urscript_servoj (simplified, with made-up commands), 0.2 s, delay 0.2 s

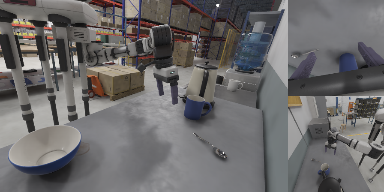R joints 19 106 87 74 90 97 73, 621 -507 122, 24 -2 -97, -24 97 -8, 97. Torso joints 606. Camera 452 -1009 321, 14 92 -37, 99 -11 8
servoj([0.3293, 1.8462, 1.5224, 1.2864, 1.5675, 1.6877, 1.2815])
rq_move(30)
set_torso([0.606])

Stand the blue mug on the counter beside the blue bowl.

servoj([0.3380, 1.8600, 1.6013, 1.0346, 1.6255, 1.7069, 1.4781])
rq_move(2)
